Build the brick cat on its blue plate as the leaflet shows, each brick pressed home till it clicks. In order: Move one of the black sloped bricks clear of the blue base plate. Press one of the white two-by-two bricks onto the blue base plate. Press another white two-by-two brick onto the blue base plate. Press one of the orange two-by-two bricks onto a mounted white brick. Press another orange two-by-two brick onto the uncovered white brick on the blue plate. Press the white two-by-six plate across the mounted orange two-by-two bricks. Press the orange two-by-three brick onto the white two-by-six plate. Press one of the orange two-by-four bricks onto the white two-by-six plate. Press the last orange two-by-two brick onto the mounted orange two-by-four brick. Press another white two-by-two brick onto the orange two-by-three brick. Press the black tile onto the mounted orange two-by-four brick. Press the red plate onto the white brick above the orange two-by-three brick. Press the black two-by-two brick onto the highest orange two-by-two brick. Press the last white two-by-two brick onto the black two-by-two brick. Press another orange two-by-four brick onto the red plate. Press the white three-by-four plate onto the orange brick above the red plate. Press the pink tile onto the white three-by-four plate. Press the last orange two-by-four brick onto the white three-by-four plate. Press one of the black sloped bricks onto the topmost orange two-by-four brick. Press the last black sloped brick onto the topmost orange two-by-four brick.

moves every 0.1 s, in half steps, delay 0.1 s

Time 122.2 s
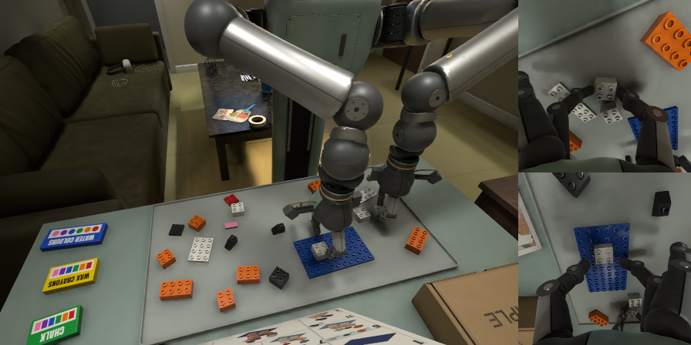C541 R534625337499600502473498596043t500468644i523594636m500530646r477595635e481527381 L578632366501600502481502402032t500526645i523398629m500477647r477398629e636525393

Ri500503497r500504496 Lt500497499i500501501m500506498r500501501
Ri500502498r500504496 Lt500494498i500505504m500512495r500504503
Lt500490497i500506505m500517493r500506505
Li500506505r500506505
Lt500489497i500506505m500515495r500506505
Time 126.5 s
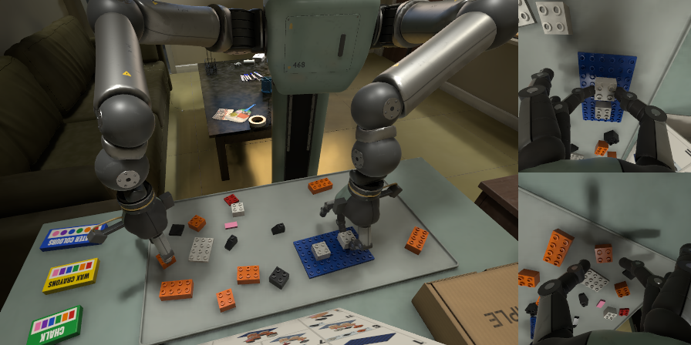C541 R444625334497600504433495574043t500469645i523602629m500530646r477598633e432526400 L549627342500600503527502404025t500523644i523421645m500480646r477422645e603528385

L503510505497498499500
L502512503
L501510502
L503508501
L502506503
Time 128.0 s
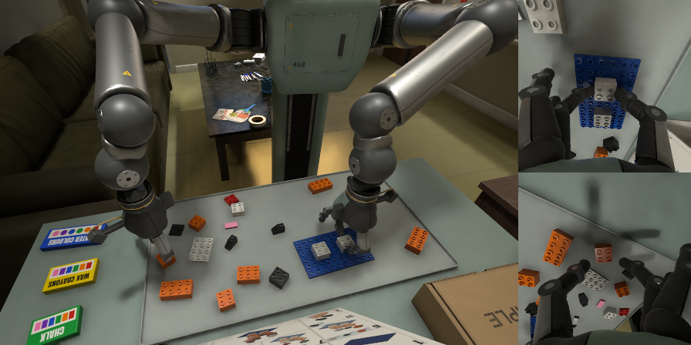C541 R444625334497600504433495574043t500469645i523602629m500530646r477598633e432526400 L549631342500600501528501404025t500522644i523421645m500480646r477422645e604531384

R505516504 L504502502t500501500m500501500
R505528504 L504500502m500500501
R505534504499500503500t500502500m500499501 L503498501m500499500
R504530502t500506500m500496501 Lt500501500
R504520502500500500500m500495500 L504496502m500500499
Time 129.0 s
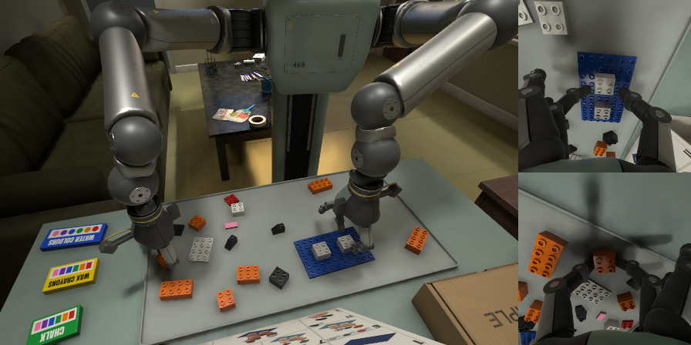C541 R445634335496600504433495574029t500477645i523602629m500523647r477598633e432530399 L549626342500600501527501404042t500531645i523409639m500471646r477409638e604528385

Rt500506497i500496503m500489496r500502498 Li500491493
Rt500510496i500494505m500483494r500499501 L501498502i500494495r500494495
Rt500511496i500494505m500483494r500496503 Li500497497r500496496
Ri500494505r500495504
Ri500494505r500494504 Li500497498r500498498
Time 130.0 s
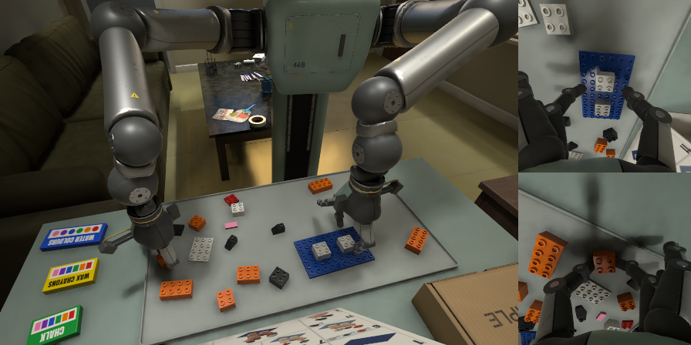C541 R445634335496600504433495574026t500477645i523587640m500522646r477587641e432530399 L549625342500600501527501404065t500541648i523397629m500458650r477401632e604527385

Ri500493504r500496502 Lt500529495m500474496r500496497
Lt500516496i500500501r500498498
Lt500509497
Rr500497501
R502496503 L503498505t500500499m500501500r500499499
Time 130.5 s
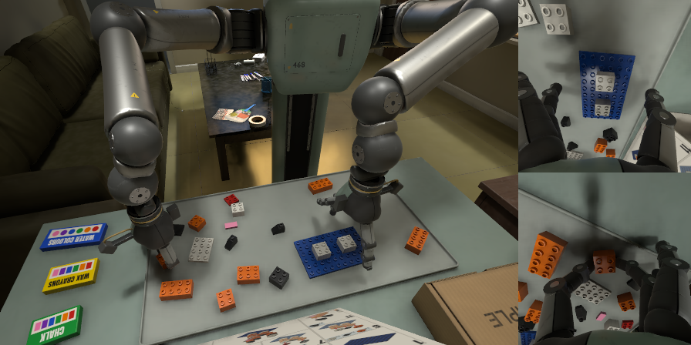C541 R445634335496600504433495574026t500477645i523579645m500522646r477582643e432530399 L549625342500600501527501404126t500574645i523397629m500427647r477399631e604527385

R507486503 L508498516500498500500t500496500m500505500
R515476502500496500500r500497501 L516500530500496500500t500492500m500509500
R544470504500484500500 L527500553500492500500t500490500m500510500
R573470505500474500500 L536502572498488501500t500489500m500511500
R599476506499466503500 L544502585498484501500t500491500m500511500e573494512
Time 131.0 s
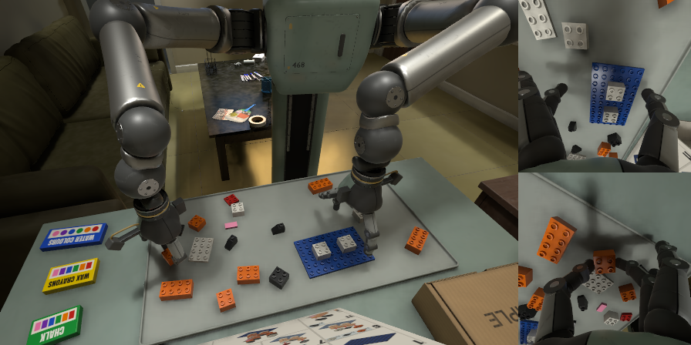C541 R452629335496600504427495569026t500477645i523579645m500522646r477578645e433528399 L553625350500600501532501405111t500566646i523399630m500437647r477399631e610527385

R614484506501460502500 L547502593500484500500t500493500m500511500
R618488506500458500500 L546502596500484500500t500494499m500511499
R618492506500456500500 L544506593500484500500t500494499m500511499
R620492505500456500500 L540512581500486500500t500493499m500511495
R621490507500458500500 L533516567502490499500t500492500m500511491
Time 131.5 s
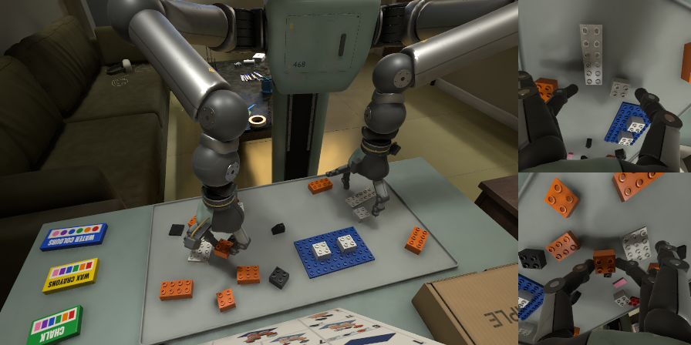C541 R483626336494600502407494536026t500477645i523579645m500521646r477578645e446523392 L565626375500600499546499411085t500556645i523399630m500453646r477399631e630526390

R619490508500458500500 L521518543503494501500t500491500m500511487
R620492505501456497500 L510514524502496499500t500491497m500510488
R618494506501458497500 L503508510500498500500t500491494m500504493
R616494507500458500500 Lt500491491m500504497
R606496506498462501500 Lt500491489m500503499
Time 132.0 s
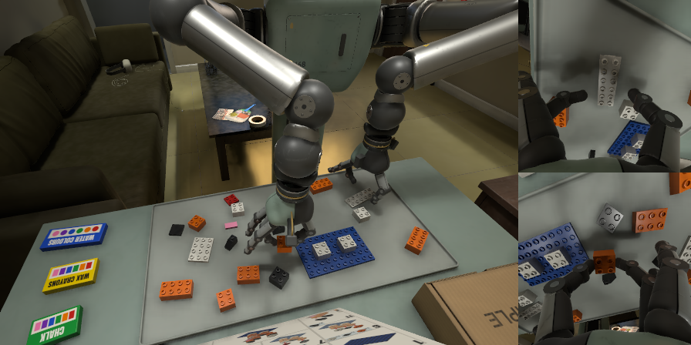C541 R516624337495600500400495496026t500477645i523579645m500521646r477578645e467522384 L569630383500600500550500413058t500544642i523399630m500468631r477399631e636529391

R594500504500466500500 Lt500490488
R563504504499476498500 Lt500492494
R532506502499488498500 Lt500500503i500500499m500505499r500499499
R510504501 Lt500504504i500499499m500501500r500498498
Lt500501498
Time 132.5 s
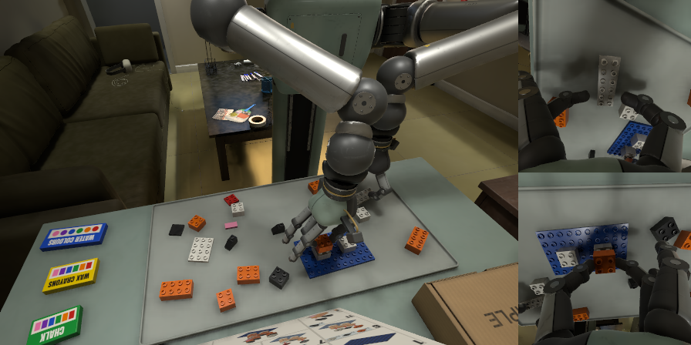C541 R534625337495600498404494473026t500477645i523579645m500521646r477578645e484522382 L569630383499600500550500413043t500533632i523400631m500473630r477400631e636529391

R498498504500500500500 Lt500497495i500497497
Lt500495496
Lt500498500i500498498m500503499r500498498
Lt500501500i500497497m500499500
R498500501 Lt500499500r500497497
R497500502 L498498501
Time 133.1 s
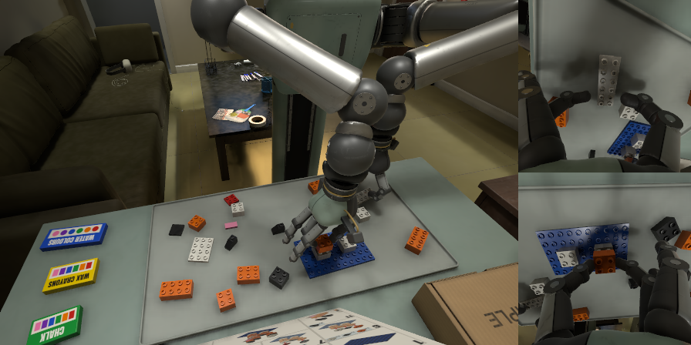C541 R534625337495600498404494473026t500477645i523579645m500521646r477578645e485522382 L569630383499600500550500413040t500531630i523401632m500473630r477400632e636529391

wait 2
R498498501
hold
Rt500518493i500501499m500474489r500502499
Rt500526488m500462480
Rt500527488i500500499m500461479r500501500
Ri500499500
Rr500499501
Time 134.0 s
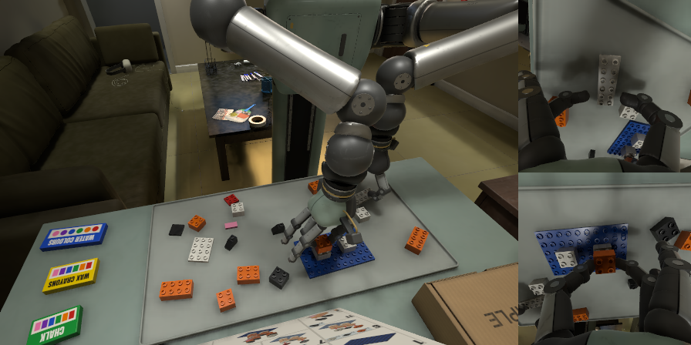C541 R534625337495600498404494473025t500479644i523579644m500521646r477579644e484522382 L569630382499600500550500413041t500531629i523401633m500472630r477401632e636529391

Ri500499501
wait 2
R502502503
R502504503
R501504502
R499504503
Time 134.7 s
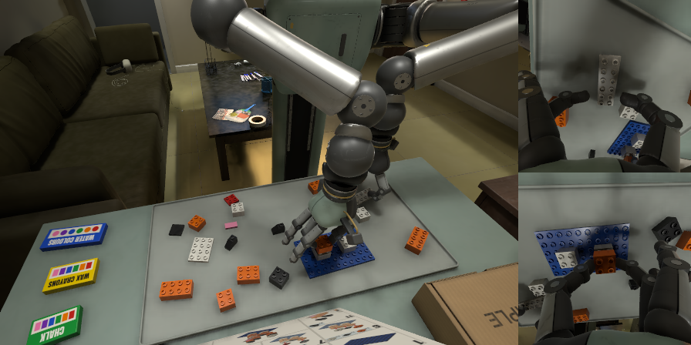C541 R534626337495600499404494473025t500479644i523578645m500521646r477578645e485523382 L569630382499600500550500413041t500531629i523401633m500472630r477401632e636529391

R499506503
R498506501
R498506501
R499510503
R499512503502498499500 L498500501
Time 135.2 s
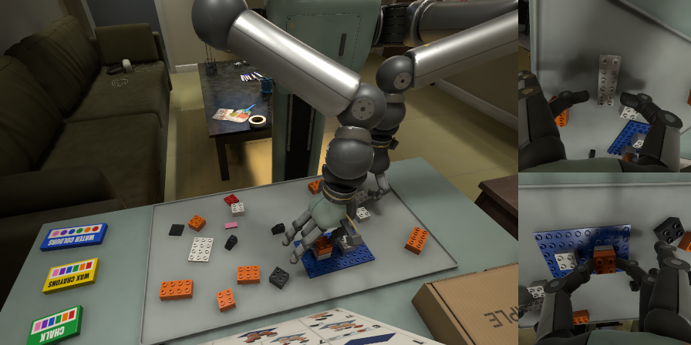C541 R534627337495600498404494473025t500479644i523578645m500521646r477578645e485524382 L569630383499600500550500413041t500531629i523401633m500472630r477401632e636529391

R498514501
R498514501500500500500
hold
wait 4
R499506503t500513495m500478492
R499502503t500499500m500499500
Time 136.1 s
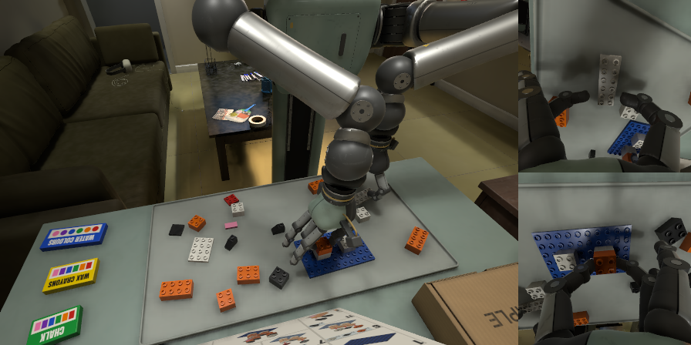C541 R534628337495600498404495472025t500479644i523578645m500521646r477578645e485524382 L569630383499600500550500413041t500531629i523401633m500472630r477401632e636530391

R499500503m500500501
R501498502m500501500
R501496502t500499500
R499494503
R498484504t500495500i500502499m500503499r500502499
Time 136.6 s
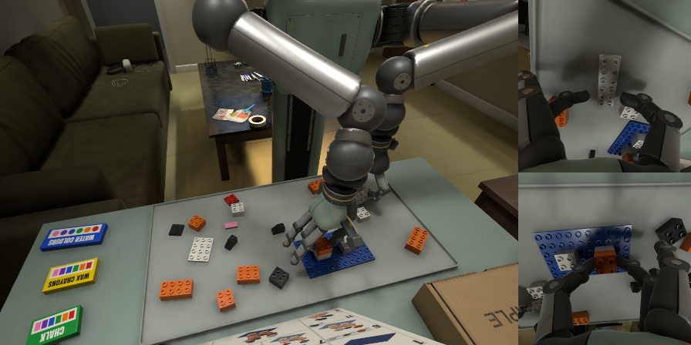C541 R535627337495600499404495472030t500477644i523578645m500525647r477578645e485524382 L569630382499600500550500413041t500531629i523401633m500472630r477401632e636530391

R495472503500502500500t500497500i500508496m500501499r500508496
R479460508500506500500t500494501i500512494m500505500r500512494
R458454516500512500500t500495500i500514492r500514492
R429464522500522500500i500513491r500511492e432474515
R405484529500528500500t500497500i500512491e413484518 Le496494500
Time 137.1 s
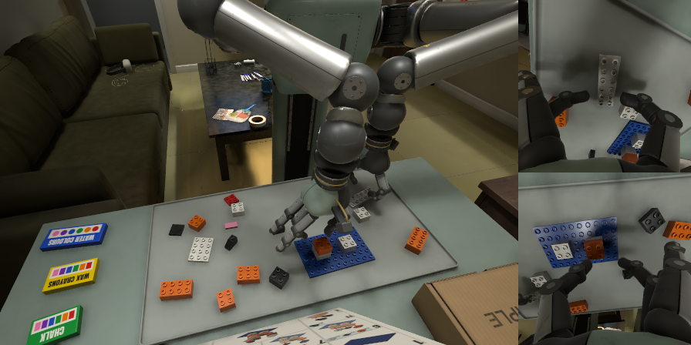C541 R528619339495600499402495479040t500471645i523591639m500529646r477592638e479519384 L569630382499600500550500413041t500531629i523401633m500472630r477401632e636529391

R393500532500532500500i500509493r500504496e403496521
R389506532500534500500i500506495r500506496
R389508532500534500500
R390508534500534500500i500501499r500505496
R392508534500532500500i500503498r500507494
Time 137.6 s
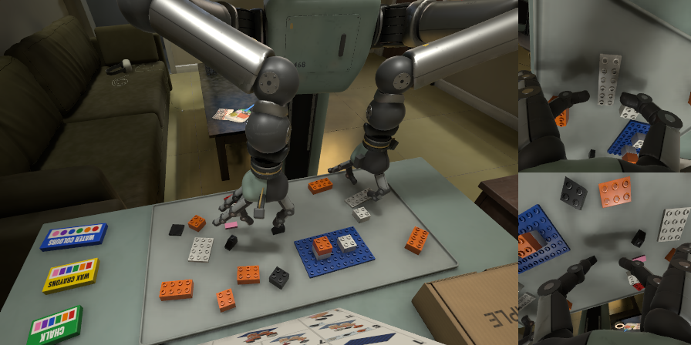C541 R498619348495600500401495511042t500469645i523600631m500529646r477597634e452517391 L569630382499600500550500413041t500531629i523401633m500472630r477401632e636528391

R390508534500534500500
R391508533501534502500i500502498e424512548
R394510533501532502500e430512551
R404510530500530500500e440518548
R418512526500526500500e450522542
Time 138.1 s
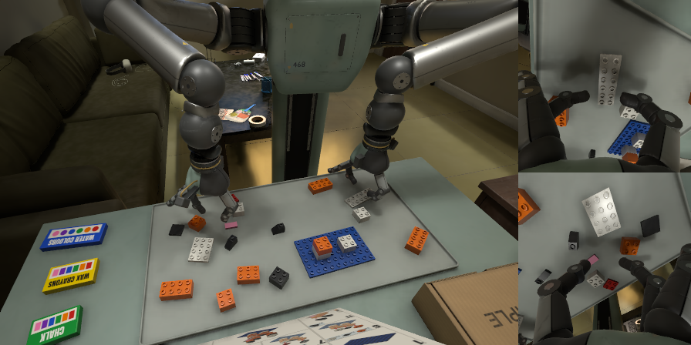C541 R469622357495600502409495541042t500469645i523603629m500529646r477603629e429521405 L569630382500600500550500413041t500531629i523401633m500472630r477401632e636528391

R446512519501516502500e471516525
R471510510501508502500e487508510
R490504503500504500500
hold
hold
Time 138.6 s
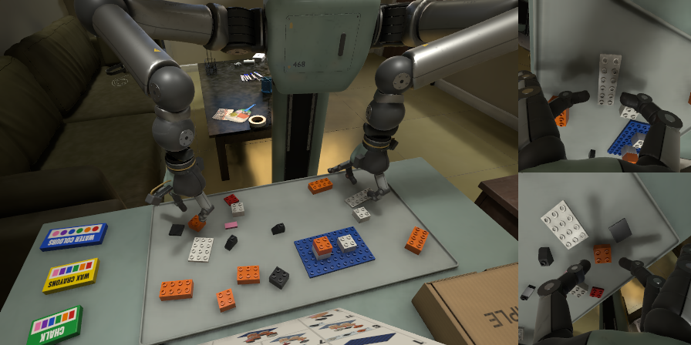C541 R458625360496600503414495551042t500469645i523603629m500529646r477603629e420525413 L569630382500600500550500413041t500531629i523401633m500472630r477401632e636528391

hold
hold
R504498502
R505498501
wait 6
R502504503
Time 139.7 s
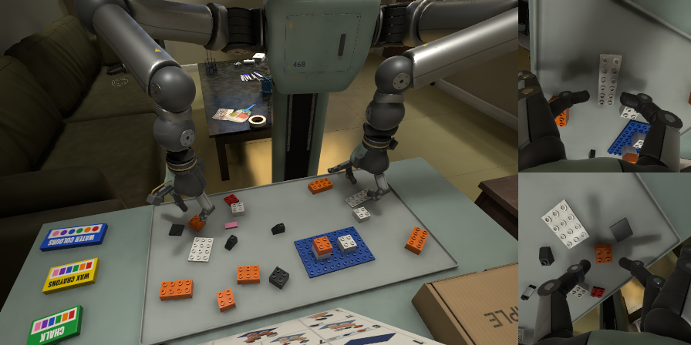C541 R458625360496600503414495551042t500469645i523603629m500529646r477603629e420524412 L569630382500600500550500413041t500531629i523401633m500472630r477401632e636528391

R502514503
R502526503
R504534502501502502500t500501500m500499500
R504528502t500504500m500495500
R502518503
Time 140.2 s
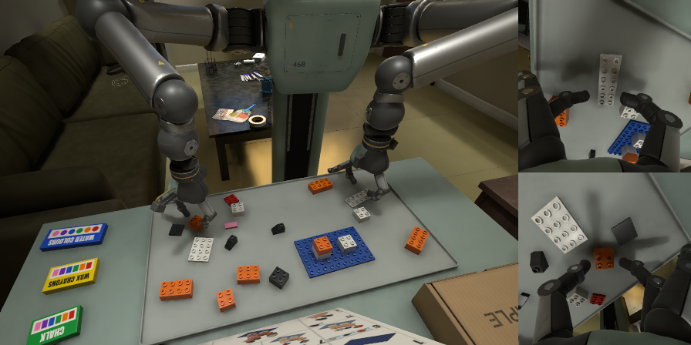C541 R459630360495600503414494552042t500469645i523603629m500529646r477603629e421527410 L569630382500600500550500413041t500531629i523401633m500472630r477401632e636528391

R502508503t500504500m500495500
Rt500504500m500495500
Rt500504500m500495500
Rt500504500m500495500
Rt500501500m500500501
Rt500503499i500499501m500494498r500499501
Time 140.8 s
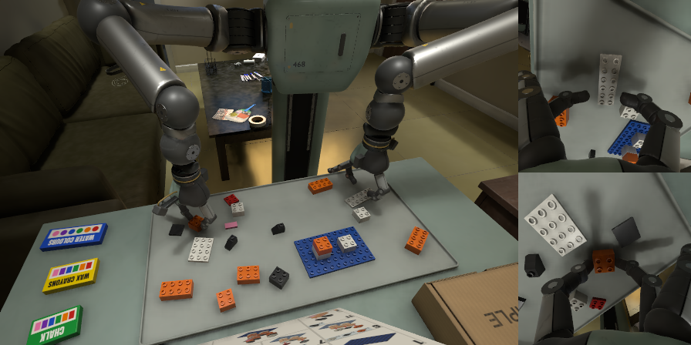C541 R459633360495600503415494552029t500475645i523603629m500522647r477603629e421528410 L569630382500600500550500413041t500531629i523401633m500472630r477401632e636528391

Rt500506498i500494505m500488496r500496503
Rt500510497m500483493r500493506
Ri500494505m500484494
R501498502t500510497i500494505r500494505
R501496502t500511497i500494505m500485495r500494505
R505488501i500493505r500494505
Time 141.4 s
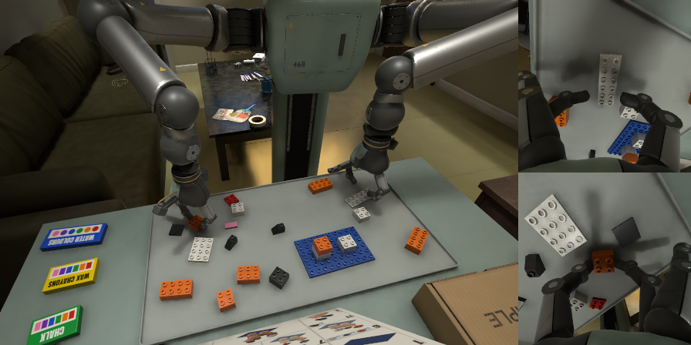C541 R459633360495600503415494552026t500476644i523596635m500520646r477596635e421528410 L569630382500600500550500413041t500531629i523401633m500472630r477401632e636528391

R513478499498502501500i500493505r500495504
R536470494498508501500i500496503
R562466491500516500500t500510497i500496502
R587468485500520500500i500499500e555480455
R604476482500524500500e570480446
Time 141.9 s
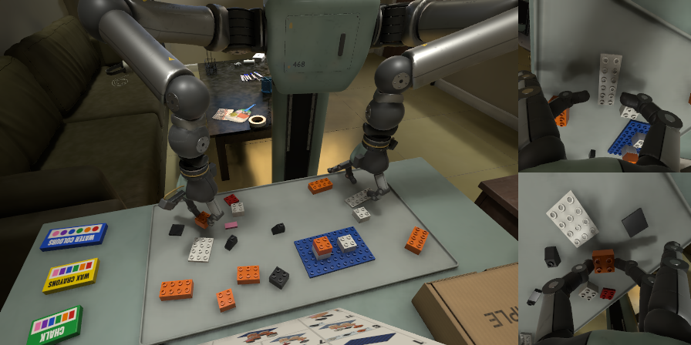C541 R466628359495600503418494557026t500476644i523588641m500520646r477588640e425525407 L569630383500600500550500413041t500531629i523401633m500472630r477401632e636528391

R611480480500526500500i500497502r500501499
R611482480500526500500i500494503
R612484481499526498500
R612484481499526498500i500497501
R610484481500526500500i500497501e597484463
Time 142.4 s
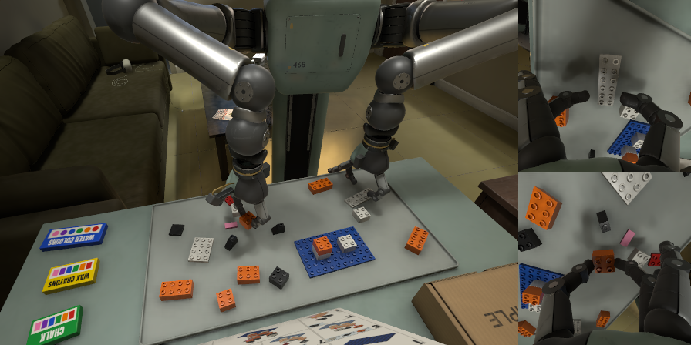C541 R496622353496600504434494575026t500476644i523582643m500520646r477585643e445522393 L569630382500600500550500413041t500531629i523401633m500472630r477401632e636528391

R610484481500526500500i500497501e601480470
R611482480499526498500e598494473
R610486481499526498500e596506477
R606494483499526498500e605504484
R604502482500526500500e609506491
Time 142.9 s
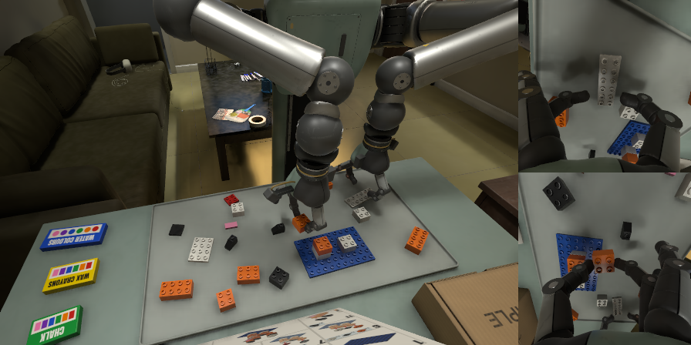C541 R526619346497600505455494589026t500476644i523579644m500520646r477585643e472520384 L569630382500600500550500413041t500531629i523401633m500472630r477401632e636528391

R593514484498522501500e596520493
R576526487497518499500e579530495
R546526491499512498500e549530496
R521518497499506498500
R505508501
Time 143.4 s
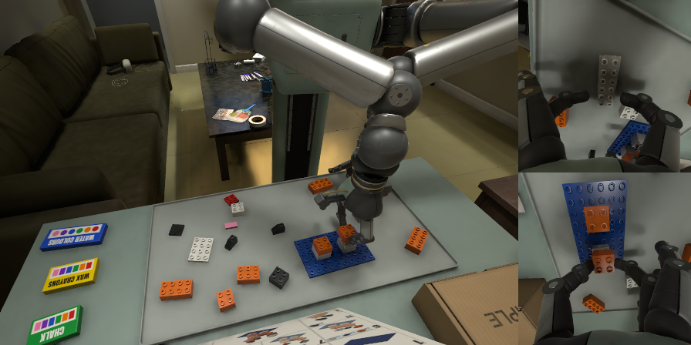C541 R549623342498600505473494596026t500476644i523579645m500520646r477584643e495525382 L569630382499600500550500413041t500531629i523401633m500472630r477401632e636528391

R499502503
hold
hold
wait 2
R497498502
R494498501
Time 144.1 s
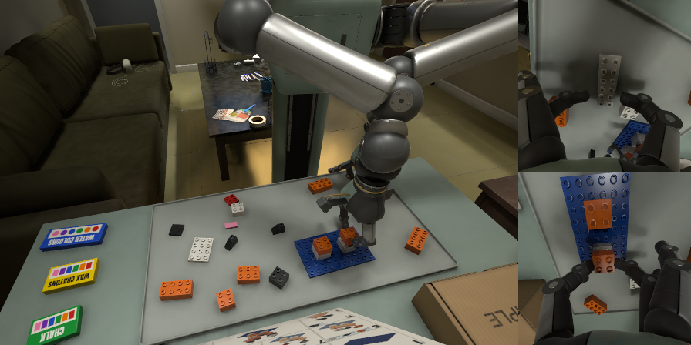C541 R550625342498600505473495596026t500476644i523579645m500520646r477584643e496526382 L569630382499600500550500413041t500531629i523401633m500472630r477401632e636528391

hold
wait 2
Rt500517494i500502499m500475490r500506496
Rt500526488m500464481
Ri500501500m500463480r500505497
Rt500527488i500499501r500503498
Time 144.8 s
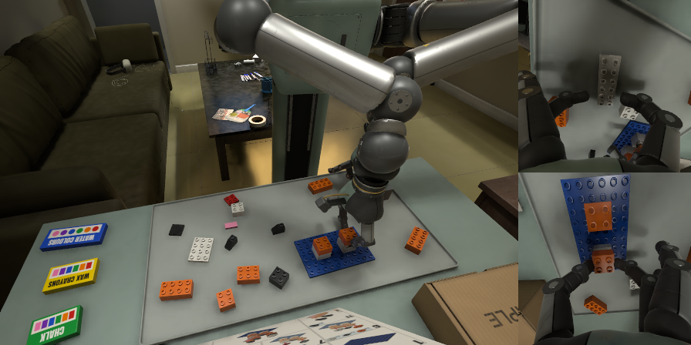C541 R550625342498600505473495596025t500477644i523580644m500520646r477586642e495526382 L569630382499600500550500413041t500531629i523401633m500472630r477401632e636529391

Rt500526489i500498501
Rm500462480
hold
Rr500498501
hold
R499502503
R501506502r500497501
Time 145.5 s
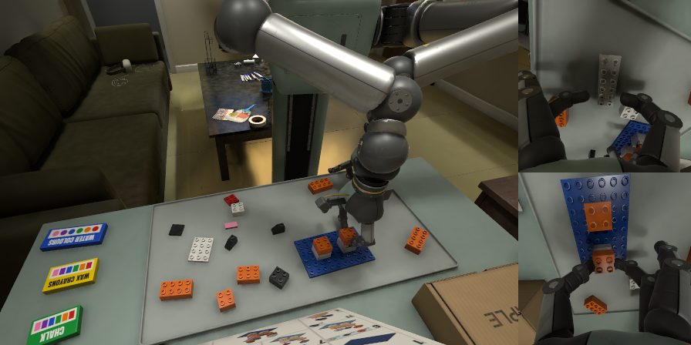C541 R550625342498600505473495596025t500477644i523578645m500520646r477588641e495526382 L569630382499600500550500413041t500531629i523401633m500472630r477401632e636529391

R500506500
R498504501r500497502
R497506502r500495502
R498506504
R499508503r500498501
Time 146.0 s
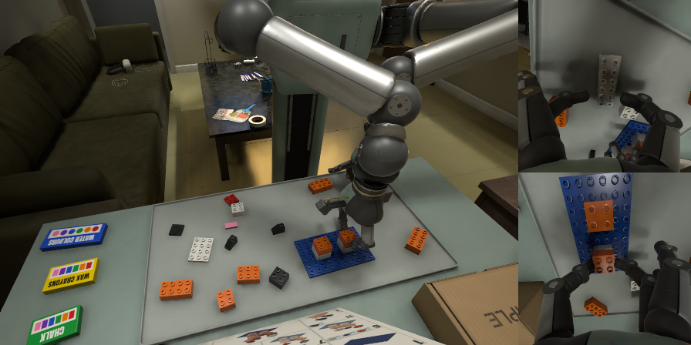C541 R550626341498600505473495596025t500477644i523578645m500520646r477583643e496527382 L569630382499600500550500413041t500531629i523401633m500472630r477401632e636528391

R499512503r500497501
R498514504
R498514504
hold
hold
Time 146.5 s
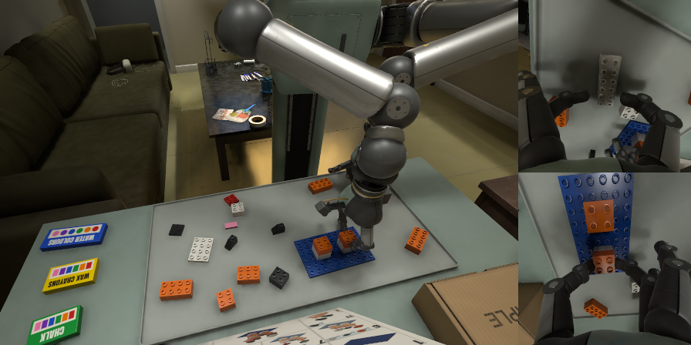C541 R550627341498600504474495596025t500478644i523578645m500520646r477577645e496528382 L569630383499600500550500413041t500531629i523401633m500472630r477401632e636529391

R498506504t500513495m500479492 L500506500
R499502503t500501500m500499500 L500514500
R498500501t500499500m500501500 L500524500
R498498501 L502530499501500497500
R498498501t500499500 L503526501
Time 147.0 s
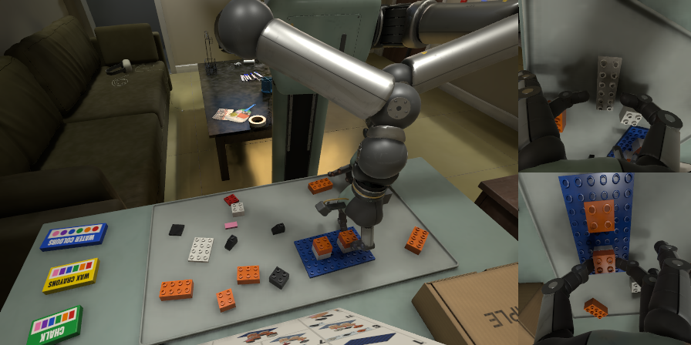C541 R550627341498600505473495596029t500476644i523578645m500522646r477577645e496528382 L569634382500600500550500413041t500531629i523401633m500472630r477401632e635531391

R498496501t500499500m500499500 L500518500t500497499m500502500r500497497
R499486503t500495500i500502499m500504500r500502499 Lt500494499m500505500
R499474503t500492500i500512493m500507500r500512494 L499502503t500494500
R499468503t500493501i500517491m500507500r500517491 Lm500505500
R499472503t500497501i500516490m500504500 Lt500497500m500505500
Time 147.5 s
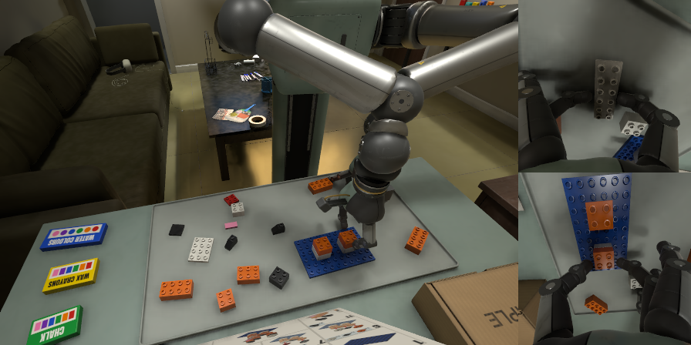C541 R550624341498600505473495596038t500471644i523584642m500527646r477583642e496526382 L570638382500600500550500413033t500526629i523401633m500476630r477401632e634534390

R498482501i500513490r500513491 Lt500498500m500505500
Ri500505496r500510492 Lt500497500m500505500
Ri500509492 Lt500501499m500502499
Ri500508493r500505496 Lt500499498i500498498m500505497r500498498
Ri500504496 Li500499499r500500499
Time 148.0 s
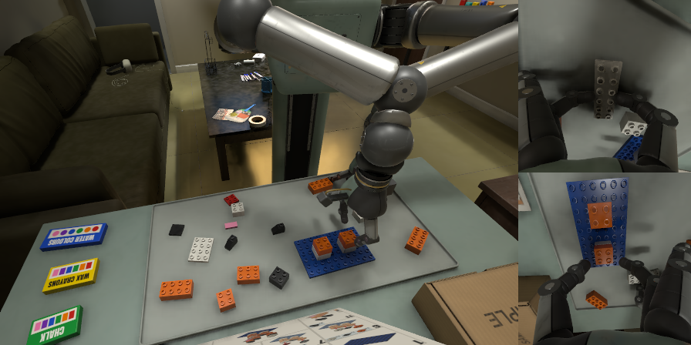C541 R550621341498600505473495596043t500469645i523598634m500529646r477600631e496524383 L570638382500600500550500413027t500524629i523401633m500480631r477401632e634534390

Ri500504496 Lt500496499i500501500m500505499r500501500
hold
Ri500502498
R497500502t500499500 L500500500i500499499m500504499r500499500
R482500497500502500500 L500490500i500499499
R462500490500504500500 L498476501r500501500
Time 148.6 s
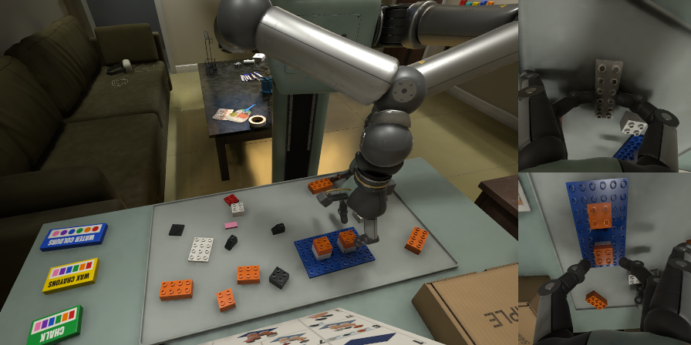C541 R549621341498600505474495596043t500469645i523598633m500529646r477602629e496524383 L570637382500600501550501413025t500524629i523404635m500481630r477403634e635533390

R430500481500508500500i500503498 L493454497500502500500t500496498i500499500m500506497r500502501
R405502473500510500500 L488440488t500495498i500501500m500507497r500506505
R390504468499512498500i500504496 L474440469500506500500i500502501r500507504e476454503
R384508467500512500500i500503497 L462452448500510500500i500506504r500507504e450446498
R383510465500512500500 L450468428499512498500t500496498i500507504r500503502e436460490
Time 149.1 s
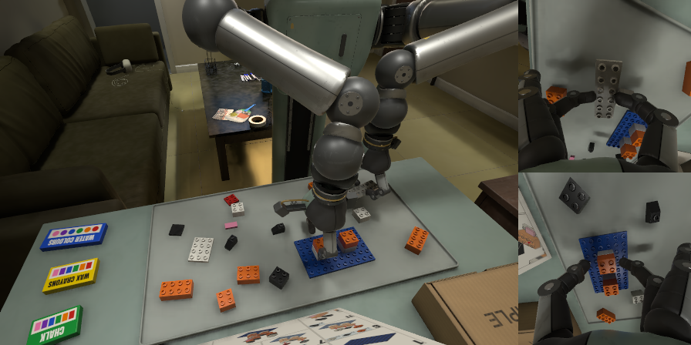C541 R526622334499600505482495598043t500468645i523601631m500529646r477602629e481524382 L566625377500600501547500412025t500524629i523408637m500481630r477409639e633526391

R387510468500512500500 L445480416499514498500i500507504e424486483
R390510468500512500500 L440484412498516501500i500506503m500506498e421498482
R399508472500512500500 L440486412498516501500i500506503e416502485
R425504480500510500500 L442490416498516501500e410508486
R451502488 L444494419498514501500e408512490
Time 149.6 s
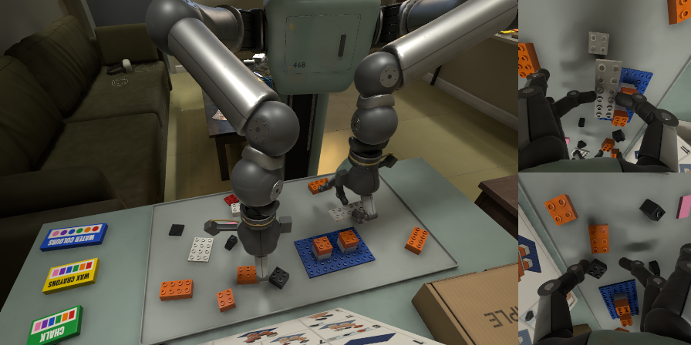C541 R499625325500600505492495600043t500468645i523602629m500529646r477602629e465526384 L552620356501600501536500407025t500524629i523416642m500481631r477413641e613520388

R478500495 L458504434498510501500e421518494
L473514455498508501500e444532492
L487516478i500499500e470532492
L498514492
hold
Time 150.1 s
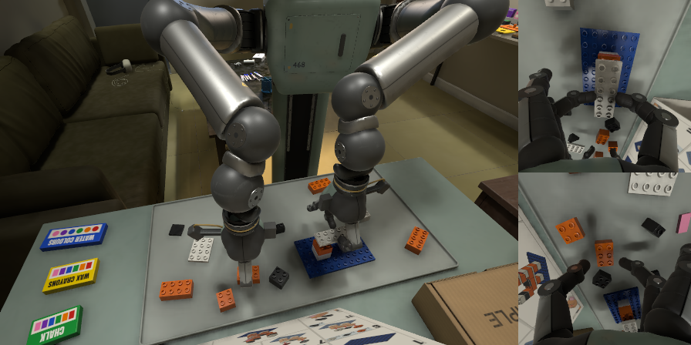C541 R492626323500600505494495600043t500468645i523602629m500529646r477602629e463527384 L541623340500600501526501404025t500524629i523418643m500481631r477413641e595525386

L502500503
R500498504500502500500
hold
hold
hold
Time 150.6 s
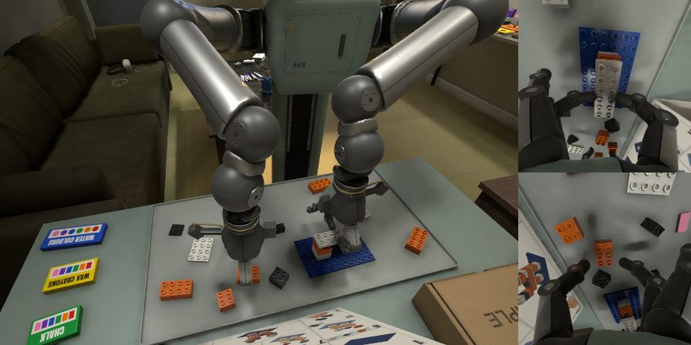C541 R492625324500600505495495600043t500468645i523602629m500529646r477602629e462527384 L541623340500600500527500404025t500524629i523418643m500481631r477413641e595526385

hold
hold
R504498502 L504498502
R507498503
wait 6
L502504503502502499500
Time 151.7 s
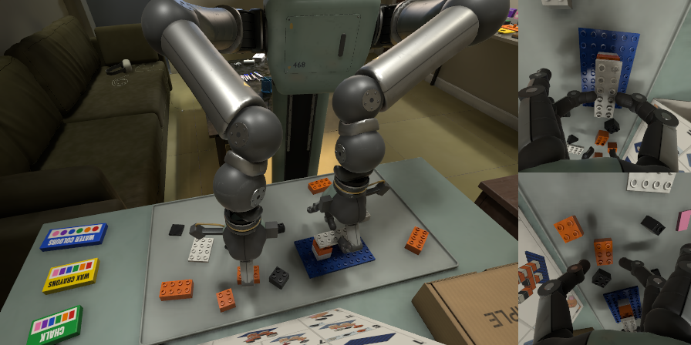C541 R493625324500600506495494600043t500468645i523602629m500529646r477602629e463527384 L541623340500600500527500404024t500524629i523418643m500482631r477413641e596526385

L502508503
L502506503
L504504502
L504506502
L502506503
